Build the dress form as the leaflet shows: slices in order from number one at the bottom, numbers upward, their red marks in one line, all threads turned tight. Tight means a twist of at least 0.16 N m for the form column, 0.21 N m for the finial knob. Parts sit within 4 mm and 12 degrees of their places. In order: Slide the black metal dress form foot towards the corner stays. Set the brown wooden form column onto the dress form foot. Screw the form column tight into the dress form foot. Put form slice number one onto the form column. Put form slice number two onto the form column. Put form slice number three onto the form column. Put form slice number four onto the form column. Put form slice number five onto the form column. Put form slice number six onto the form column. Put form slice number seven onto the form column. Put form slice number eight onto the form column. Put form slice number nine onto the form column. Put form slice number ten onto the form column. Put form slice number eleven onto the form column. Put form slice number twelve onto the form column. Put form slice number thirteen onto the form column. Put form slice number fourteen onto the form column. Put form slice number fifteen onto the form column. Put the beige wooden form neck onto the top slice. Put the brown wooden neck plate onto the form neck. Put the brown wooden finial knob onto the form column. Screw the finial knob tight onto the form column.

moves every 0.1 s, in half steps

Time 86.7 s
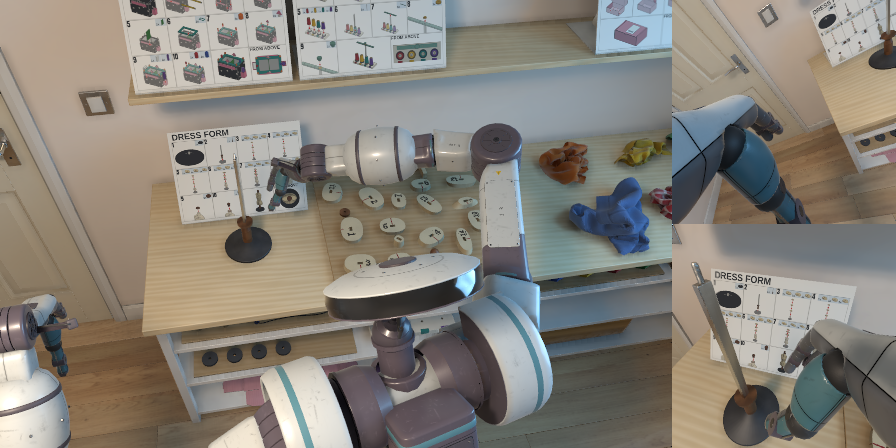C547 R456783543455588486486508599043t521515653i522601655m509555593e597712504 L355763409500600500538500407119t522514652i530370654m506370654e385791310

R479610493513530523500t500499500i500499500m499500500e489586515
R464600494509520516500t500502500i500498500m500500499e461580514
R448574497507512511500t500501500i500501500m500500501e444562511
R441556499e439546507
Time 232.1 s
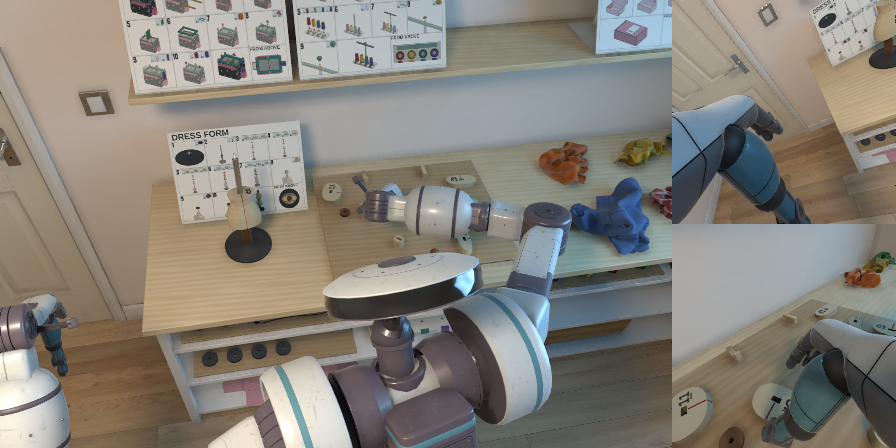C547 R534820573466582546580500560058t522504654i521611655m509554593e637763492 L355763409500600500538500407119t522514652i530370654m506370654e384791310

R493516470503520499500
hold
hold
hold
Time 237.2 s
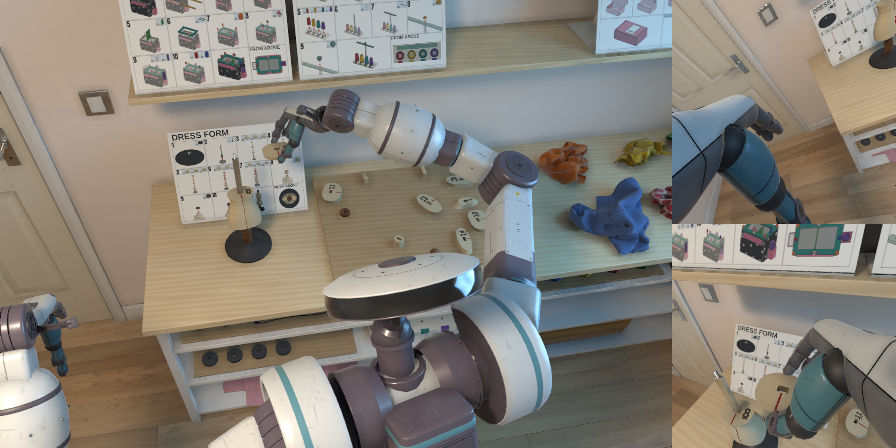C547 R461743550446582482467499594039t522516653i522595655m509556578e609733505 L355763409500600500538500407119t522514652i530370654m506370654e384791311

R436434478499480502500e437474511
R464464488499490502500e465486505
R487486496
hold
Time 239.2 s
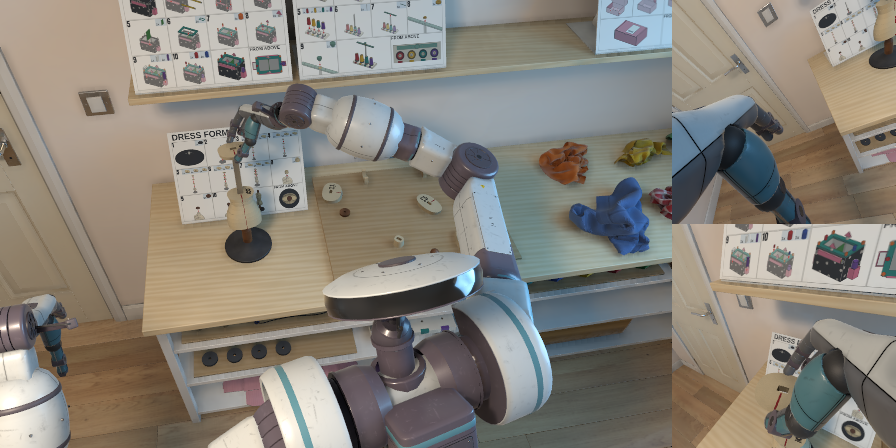C547 R435739542446581478461498592039t523516653i521595655m509556578e584729508 L355763409500600500538500407119t522514652i530370654m506370654e385791310

R498526499
R498528499
R498528499e506510500
R500530500e504510501
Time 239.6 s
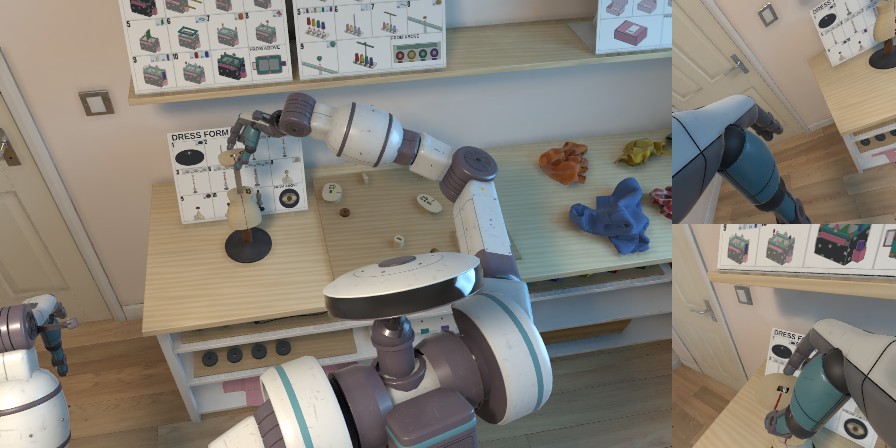C547 R435744542446581479461498592039t523516653i521595655m509556578e585732508 L355763409500600500538500407119t522514652i530370654m506370654e385791310

R502542501e508520501
R500564500e508532501
R501576498t499512498i502483497e511540499
R501586496t499509499i502485498e511544499
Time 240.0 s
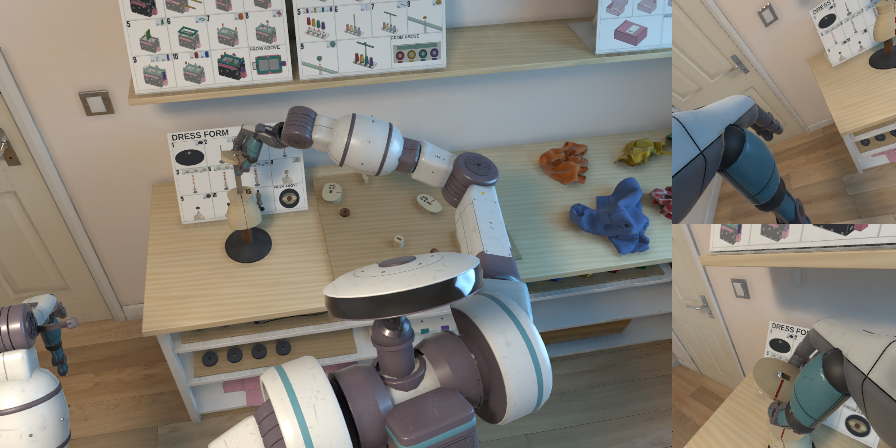C547 R436754544445581480461496592019t523530652i523581653m509557577e587737508 L356762409500600500538500407119t522514652i530370654m506370654e385791311

R498610493t499509499e509550499
R488626492t500508499i501493499
R491576501t500508499i501493499
R501546498t500507499i501493499
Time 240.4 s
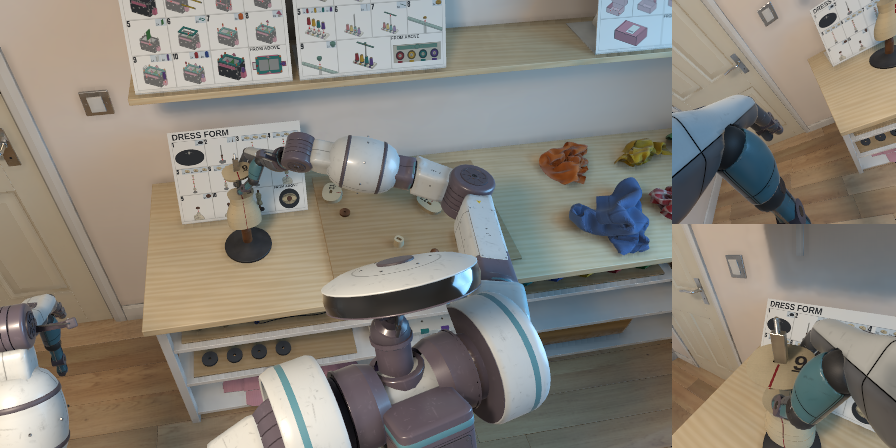C547 R434774543446581478461498592003t523540651i525571652m509556578e588747507 L355763409500600500538500407119t522514652i530370654m506370654e384791310

R503516497t500506499
R503504497t500505499i501493499
Rt500504499i501492498
R498500499t500503500i501491498
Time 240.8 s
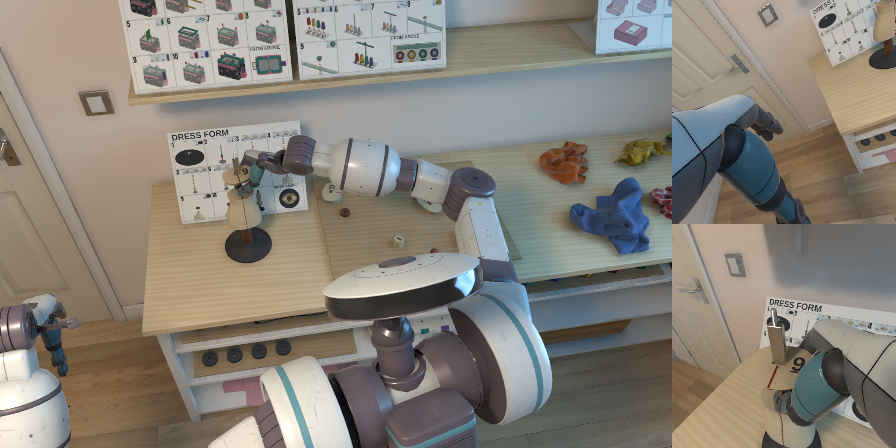C547 R435776543446581479461498592000t523546650i525571653m509556578e588748507 L355763409500600500538500407119t522514652i530370654m506370654e384791310

R500500500t500503500i501491498
R501500498t500504499i501491498
Rt500505499
Rt500506498i502490497
Rt500505499i501491498
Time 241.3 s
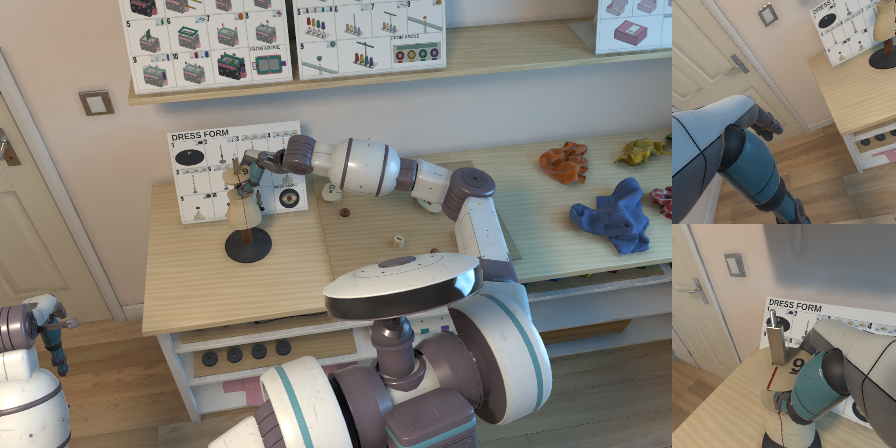C547 R435775543445581478461498592000t523546651i525570654m509556578e588748507 L355763409500600500538500407119t522514652i530370654m506370654e384791311

Rt500502499i501496499
Rt500499500i500501500
hold
Rt500499500i500501500
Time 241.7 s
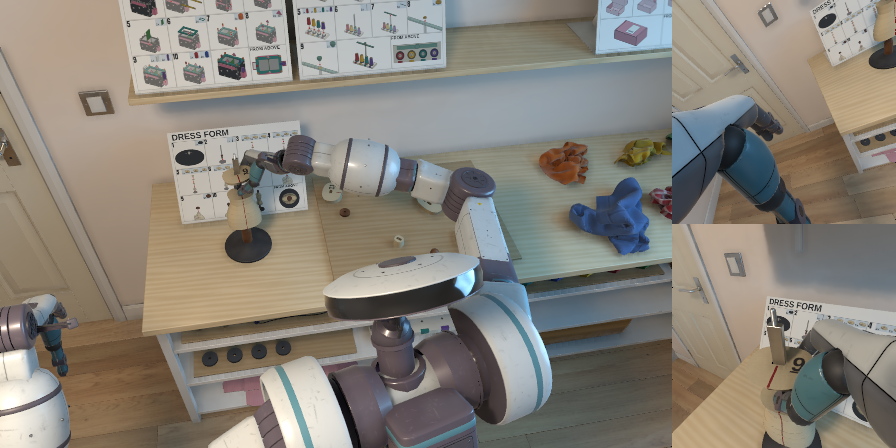C547 R435776543446581478461498592000t523545651i525572654m509556578e588748507 L355763409500600500538500407119t522514652i530370654m506370654e384791310

Rt500499500
Rt500497500i500501499
Rt500493501i499507500m500499502
Rt499488502i497514500m500496506
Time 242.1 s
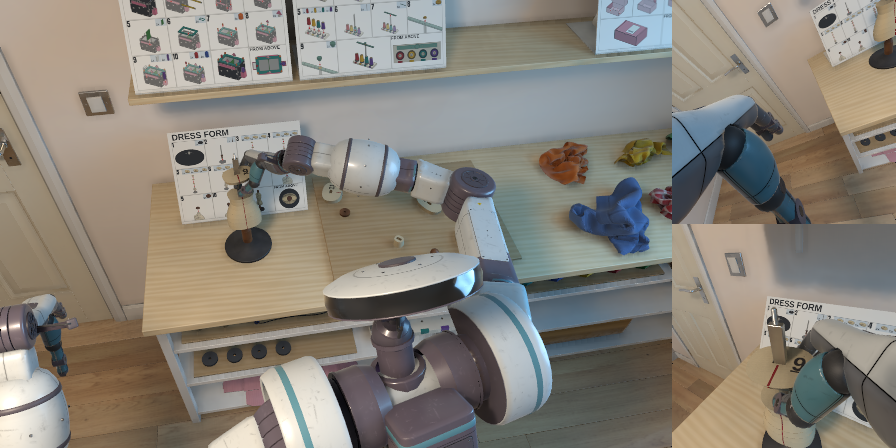C547 R434776543446581478461498592003t522542651i524574654m509556579e588748507 L355763409500600500538500407119t522514652i530370654m506370654e384791310

Rt499485502i497517501m500496509
Rt499484501i498514500m500500512
Rt500484500i499511500m500501510
Rt500486500i500510500m500501509
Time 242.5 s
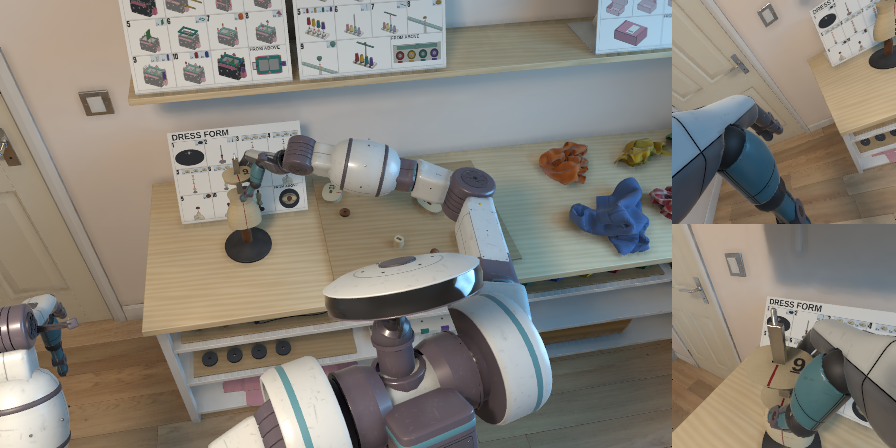C547 R435776543446581478461498592033t521521653i522595654m509553593e588748507 L355763409500600500538500407119t522514652i530370654m506370654e384791311

Rt500487500i500511500m499502508
Rt500488500i500511500m499503505
Rt500490500i500510500m500501498
Rt500495500m500499495
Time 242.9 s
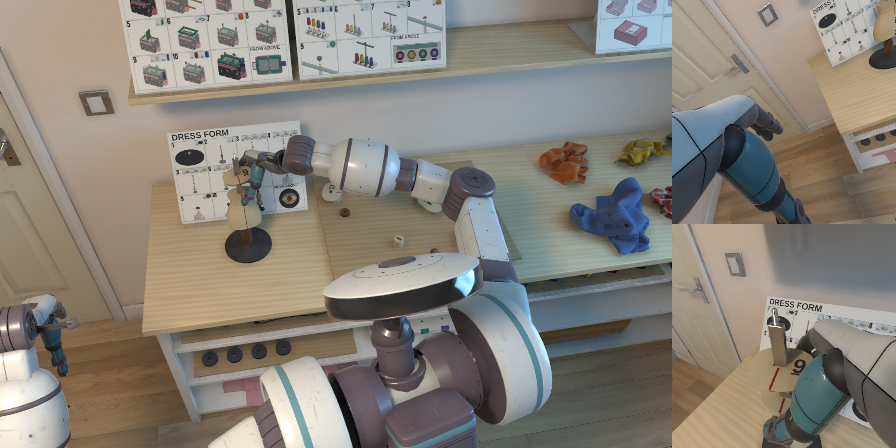C547 R434776543446581479461498592054t521508653i522607654m508556598e588748507 L355763409500600500538500407119t522514652i530370654m506370654e384791310

Rm500499497
Rm500499497
hold
Rm501500497
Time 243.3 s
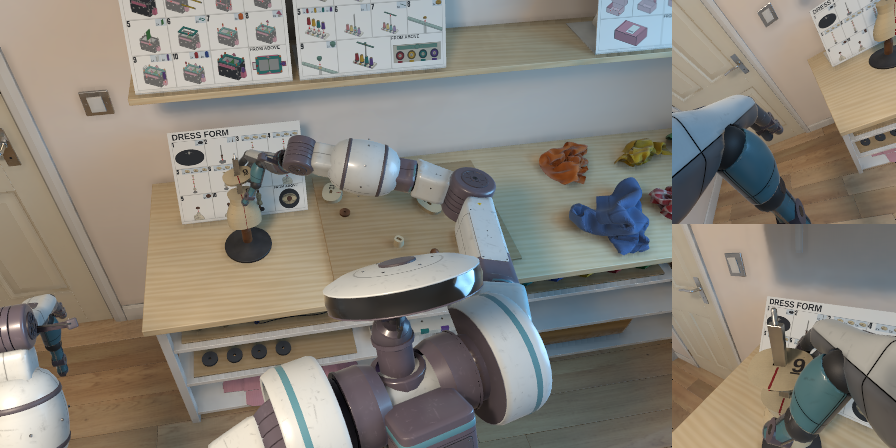C547 R435776543446581478461498592056t521506653i522610654m508554593e588748507 L355763409500600500538500407119t522514652i530370654m506370654e384791311

hold
hold
hold
hold
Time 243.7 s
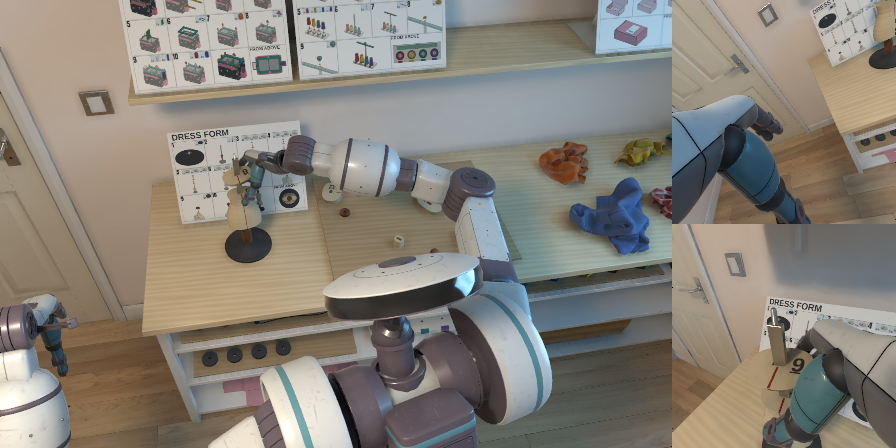C547 R435776543446581478461498592056t521506653i522610654m509555592e588748507 L355763409500600500538500407119t522514652i530370654m506370654e384791311

hold
Rm499500501
hold
hold
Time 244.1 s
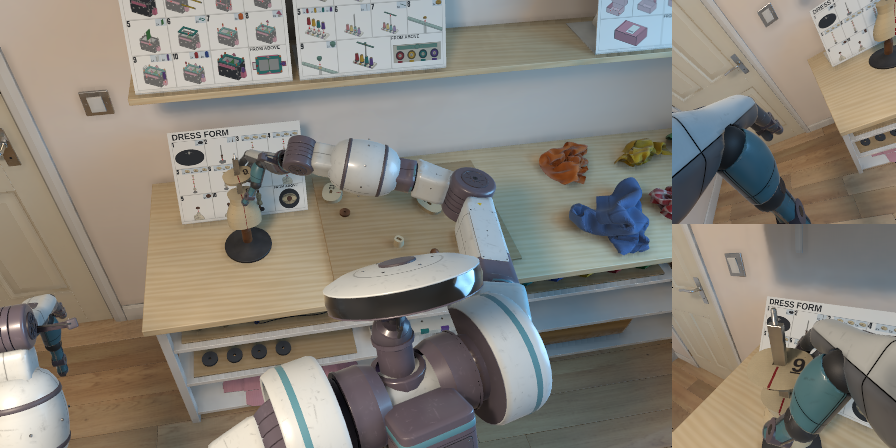C547 R435776543446581478461498592056t521506653i522610654m508555593e588748507 L355763409500600500538500407119t522514652i530370654m506370654e384791311

hold
hold
hold
hold
hold
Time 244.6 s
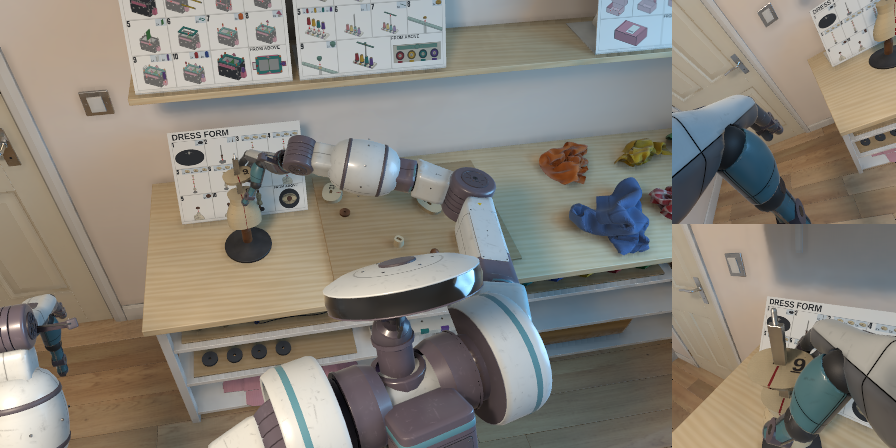C547 R435776543446581478461498592056t521506653i522610654m508555593e588748507 L355763409500600500538500407119t522514652i530370654m506370654e384791311

Rm501499500
hold
hold
hold
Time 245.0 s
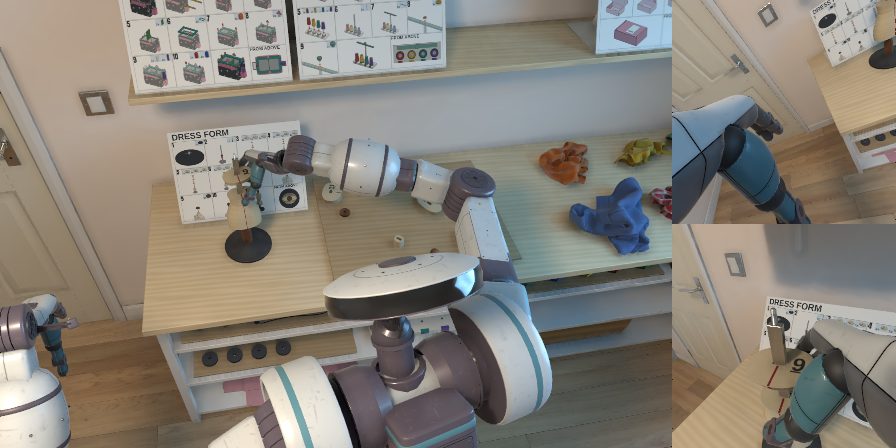C547 R435776543446581478461498592056t521506653i522610654m509554593e588748507 L355763409500600500538500407119t522514652i530370654m506370654e384791311

R502468494
R508440488m500501501
R527428465e527466501
R546440439500502500500e551466498
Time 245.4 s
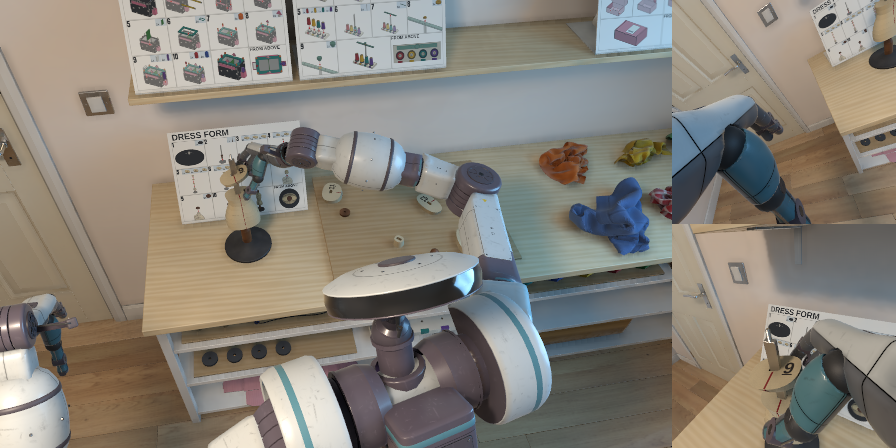C547 R438765538445581479461498592056t521506653i522610654m509555594e590745507 L355763409500600500538500407119t522514652i530370654m506370654e384791311

R560450423m500500499e563472496
R564462416501502498500m499500499e566480493
R567466413i500495501e566484491
R569464414500502500500i500494501e565482488
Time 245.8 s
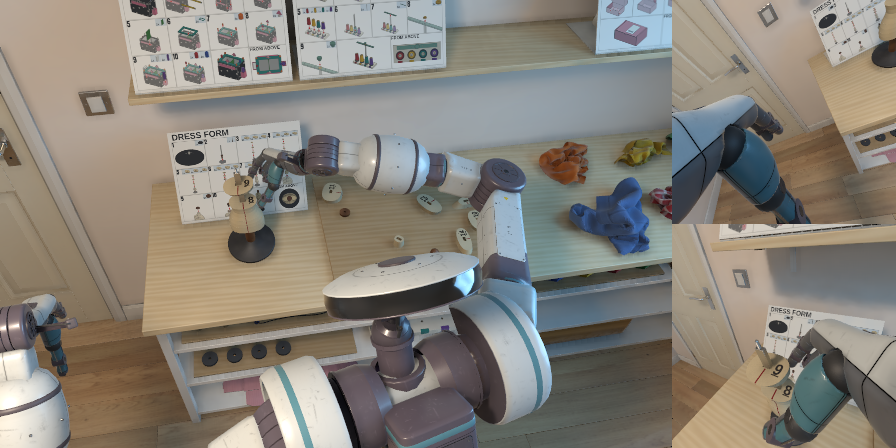C547 R452758521445581481463497593058t521506653i521613654m508555593e604740506 L355763409500600500538500407119t522514652i530370654m506370654e384791310

R569468414i501493501e561482487
R565466419498500499500i501498500e559480486
R557476431497500497500i500501500e546484488
R544480445e533482490
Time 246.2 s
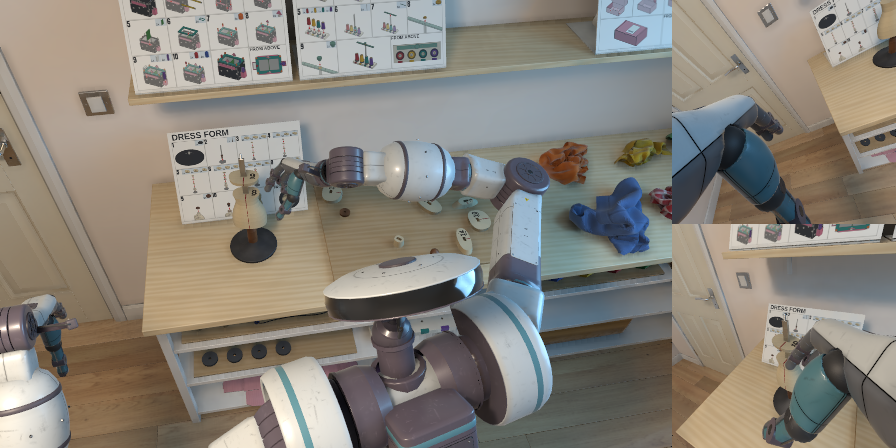C547 R465751505444581482465497594056t521506653i521609655m508555593e616737503 L355763409500600500538500407119t522514652i530370654m506370654e384791310

R525490470
R508496490
hold
R499500502500500500500
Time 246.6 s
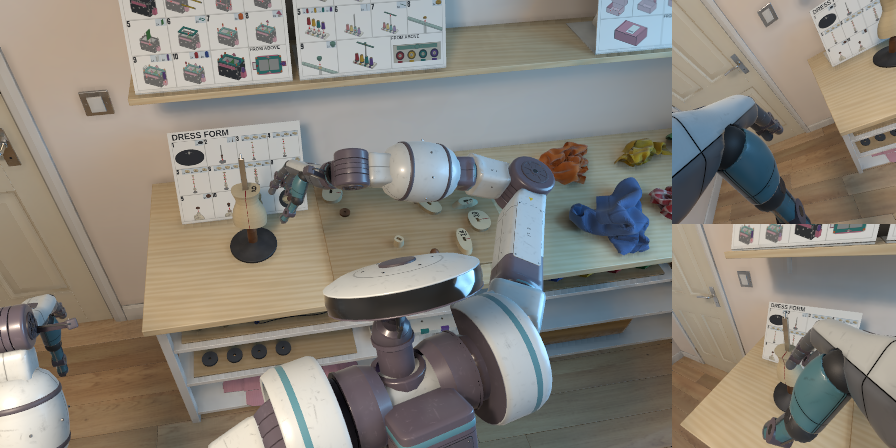C547 R467750502445581481465498594056t521506653i521610655m508555593e619735502 L355763409500600500538500407119t522514652i530370654m506370654e384791310

hold
hold
R500500500
hold
R516508508t500497501i500504500
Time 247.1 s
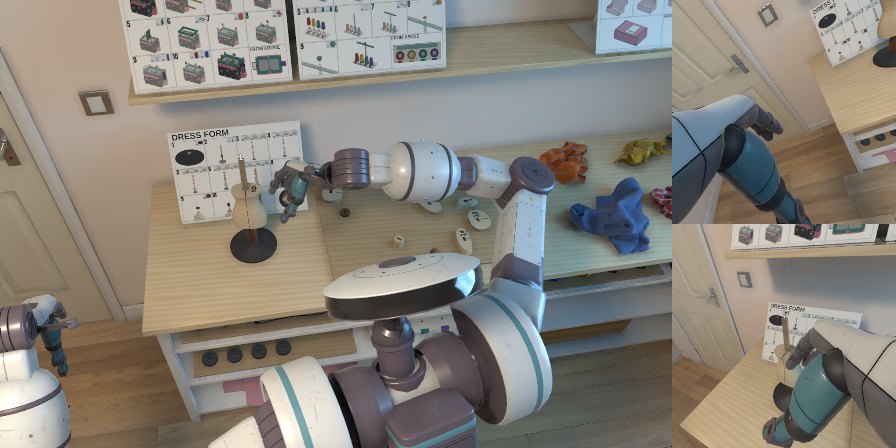C547 R467750503445581481465498594056t521506653i521610655m508555593e619735502 L355763409500600500538500407119t522514652i530370654m506370654e384791310

R550520521501500498500t500493501i500507500
R583532534501502498500t500490500i500510500
R604538541501502496500t500490500i500509500e603518457
R612542542499502496500i500506500e606508447
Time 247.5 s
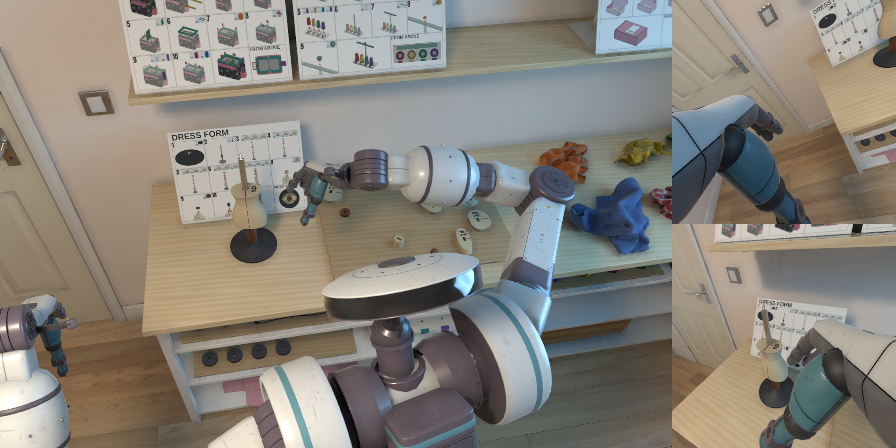C547 R482756509446582482466497594072t521495654i521621655m508555593e634739496 L355763409500600500538500407119t522514652i530370654m506370654e384791311

R612542544500502494500e608506441
R610544543502502494500e601510437
R610546543502502494500e594512434
R610544543502504494500e588506433
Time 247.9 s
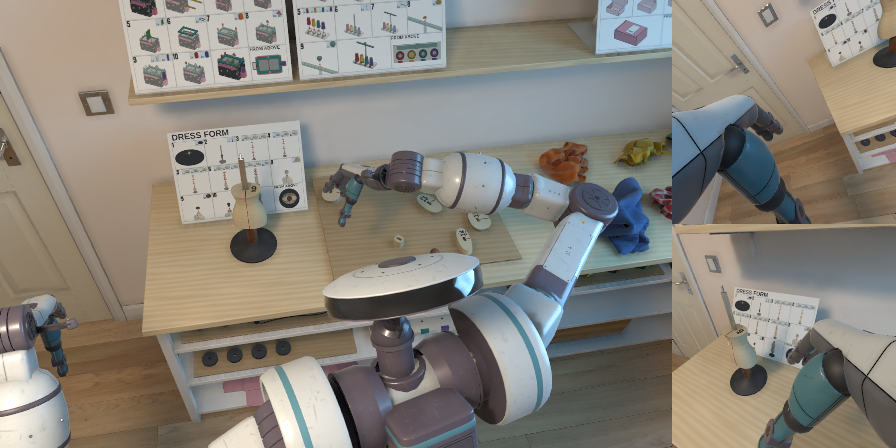C547 R505766518449584484467498594076t521492654i521622655m508555593e656741483 L355763409500600500538500407119t522514652i530370654m506370654e385791311

R611542546501504492500
R610542543501504492500
R610542543503504492500
R610544543503504492500
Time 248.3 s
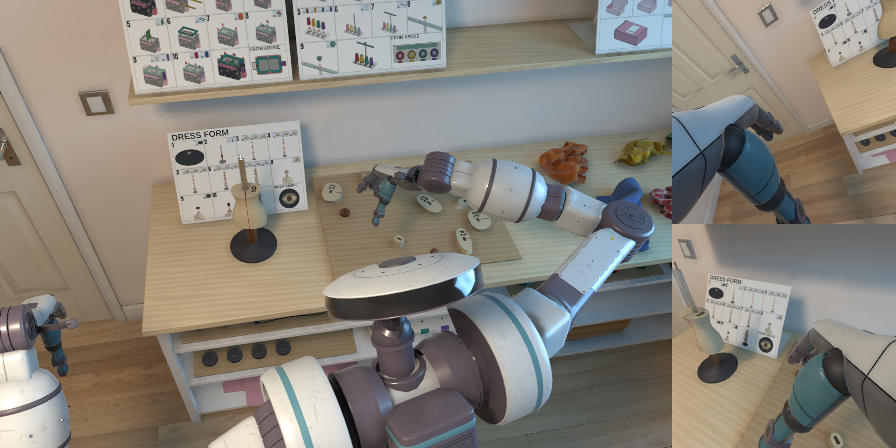C547 R529775527452587487470498595076t521492654i521622655m508555593e671742469 L355763409500600500538500407119t522514652i530370654m506370654e385791311

R611544546501504492500
R610544543501504492500
R610544543503504492500
R610542543503504492500
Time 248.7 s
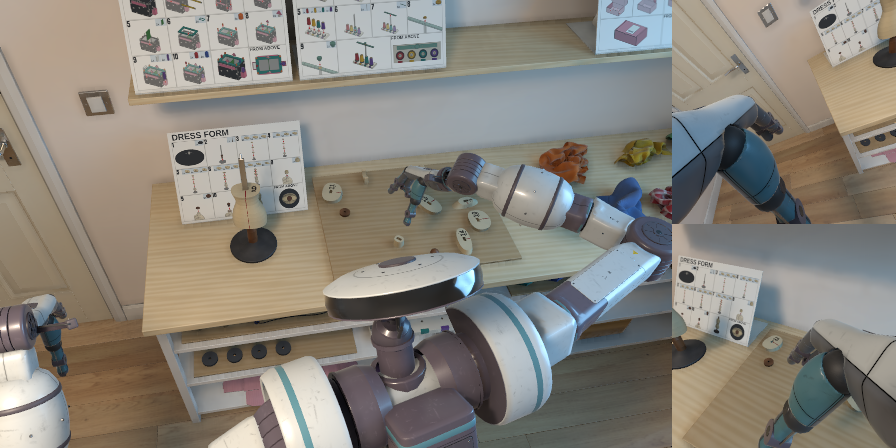C547 R552784537457589489472498596076t521492654i521622655m508555593e682741456 L355763409500600500538500407119t522514652i530370654m506370654e384791311

R609542545501504492500
R609544545501504492500
R610544543503504492500
R612544544503504492500
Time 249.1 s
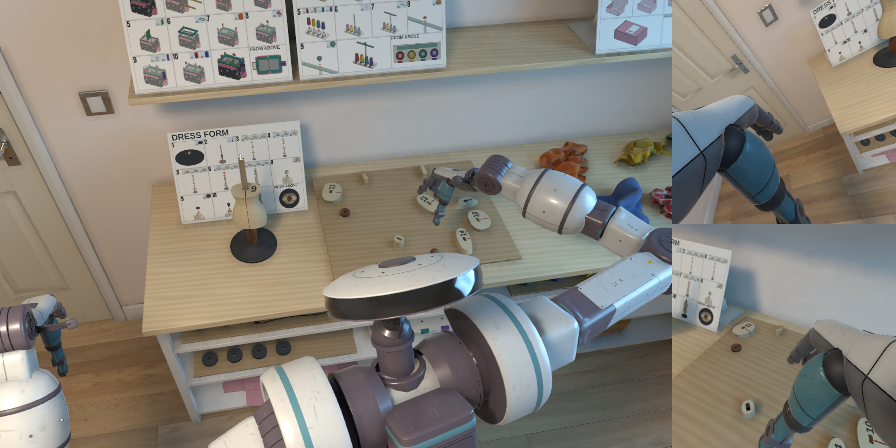C547 R575793546461592491475499597076t521492654i521622655m508555593e688739446 L355763409500600500538500407119t522514652i530370654m506370654e384791311

R612542544503504492500
R610542543503504492500
R610544543501504492500
R610544543500504494500
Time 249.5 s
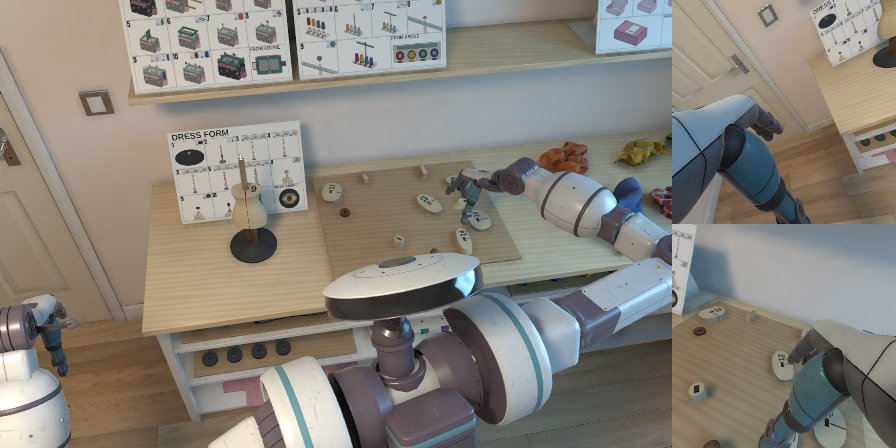C547 R596801554465593493477499597076t521492654i521622655m508555593e690738441 L355763409500600500538500407119t522514652i530370654m506370654e384791311

R610544543502502494500
R610546543502502494500
R608548543502504494500
R587554536
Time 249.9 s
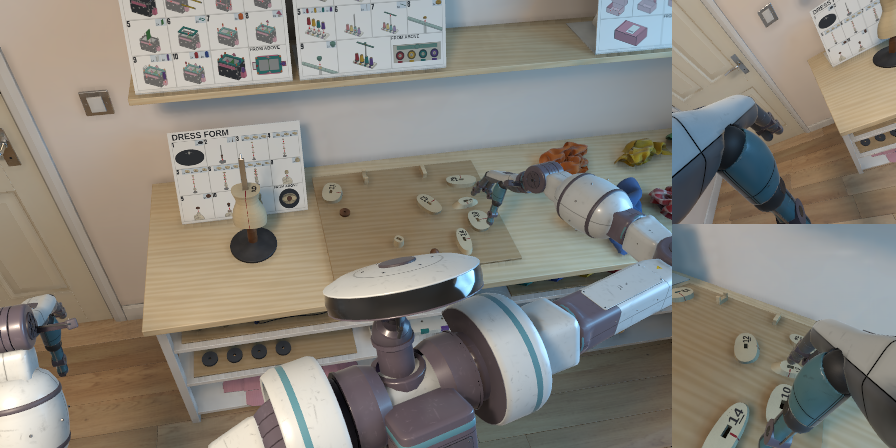C547 R622812565468595494478499598076t521492654i521622655m508555593e691738440 L355763409500600500538500407119t522514652i530370654m506370654e384791311

R556564521501502496500
R527556509
R508528503
hold
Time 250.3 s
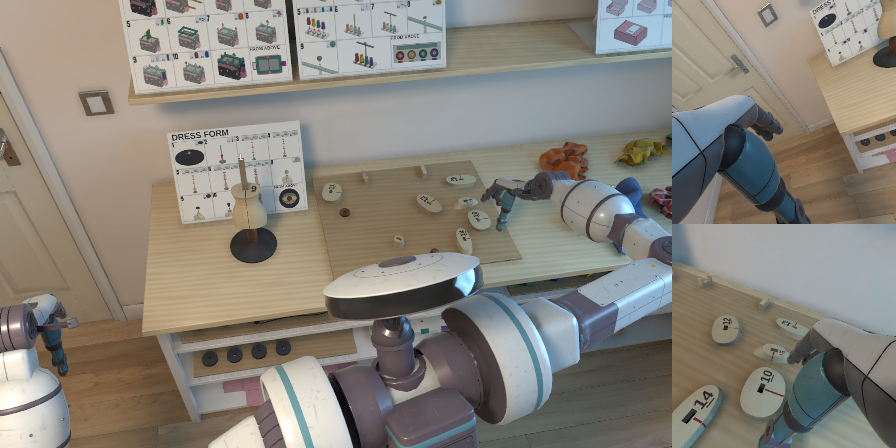C547 R630822568469595494479499598076t521492654i521622655m508555593e690740442 L355763409500600500538500407119t522514652i530370654m506370654e384791311

R498498499
hold
R489508501t500501500i500499500
R472524503500498500500t500503500i500497500
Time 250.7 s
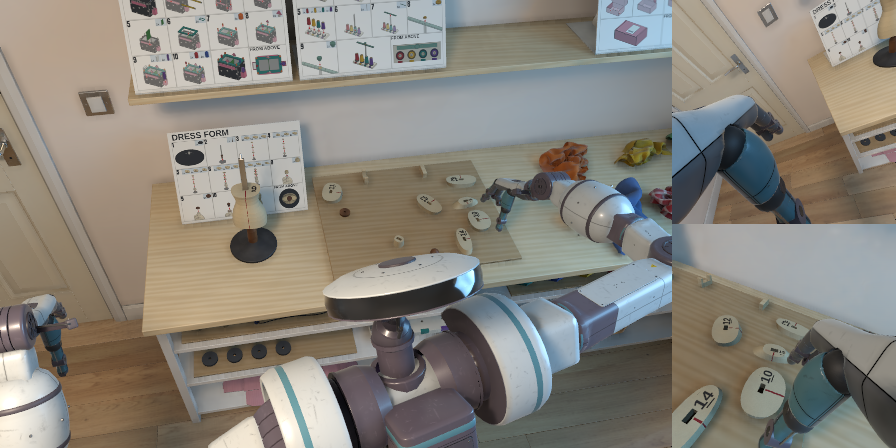C547 R629823568470595495479499598075t521493654i521621655m508555593e690740442 L355763409500600500538500407119t522514652i530370654m506370654e384791311

R463536502i500498499
R470538502500498500500t500503499i500502498
R478530501t500503500i500504498
R489520501t500503500i500505498
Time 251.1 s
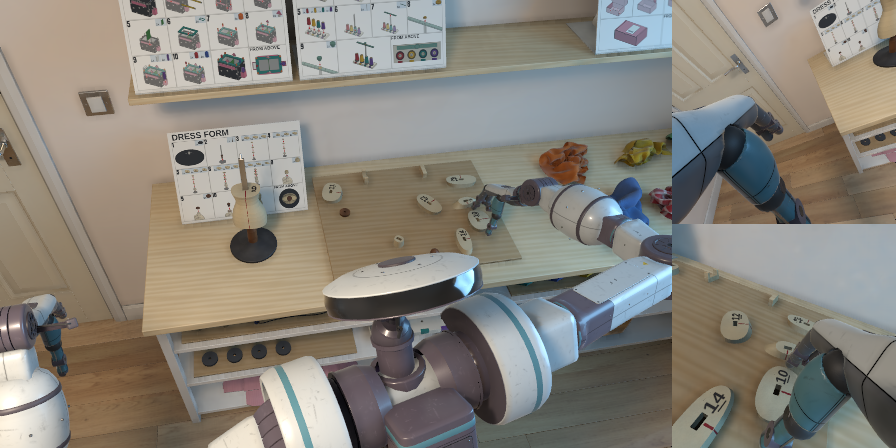C547 R623829568470595494478499598068t521497653i521614657m508555593e688743446 L355763409500600500538500407119t522514652i530370654m506370654e384791311

R498508499t500504500i500510498
hold
R500500500t500503500
Rt500504500
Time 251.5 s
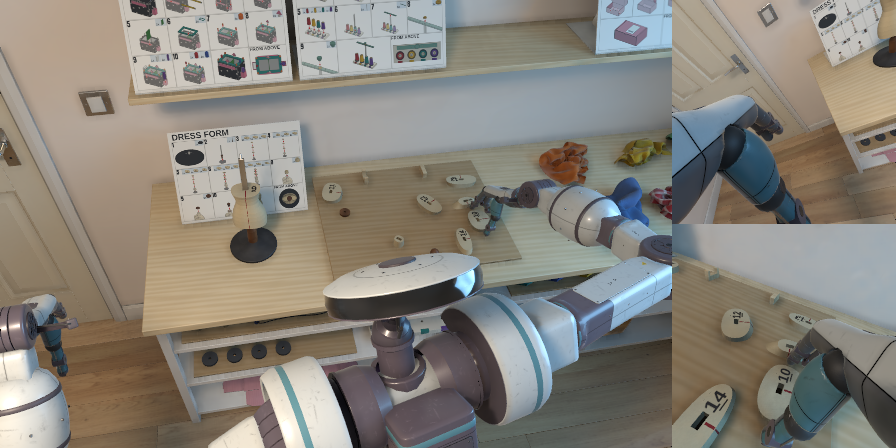C547 R622831568470595494478499598067t521501653i522621655m508555593e687744446 L355763409500600500538500407119t522514652i530370654m506370654e384791311

hold
Rt500504500
Rt500503500
Rt500503500
Rt500503500
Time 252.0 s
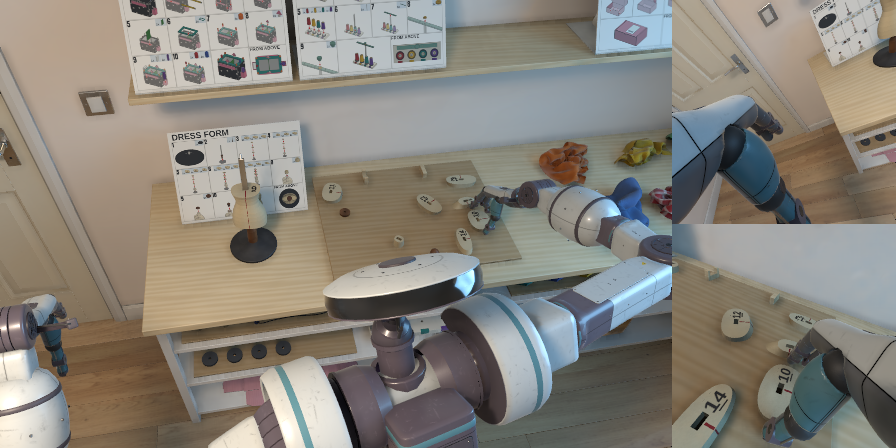C547 R622831568470595494478499598062t522506653i522622655m508555593e687744446 L355763409500600500538500407119t522514652i530370654m506370654e384791311

Rt500503500
Rt500503500
Rt500503500
Rt500503500
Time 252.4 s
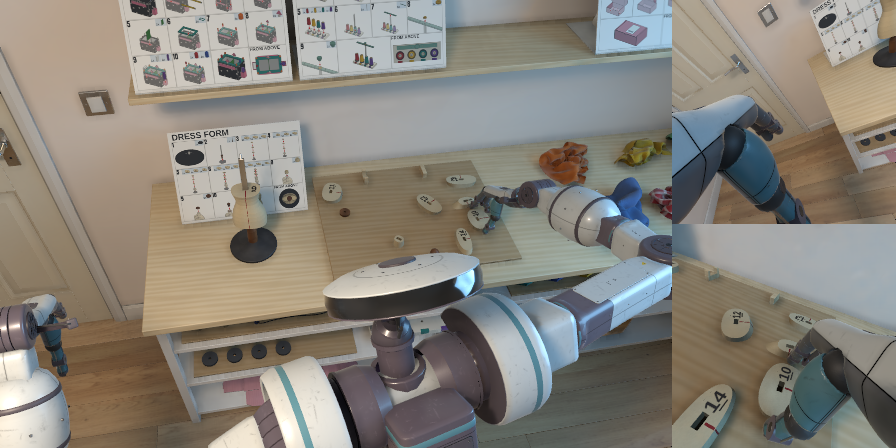C547 R622831568470595494478499598059t522509653i522622655m508555593e687744446 L355763409500600500538500407119t522514652i530370654m506370654e384791311

R502500501t500503500
hold
Rt500503500
hold
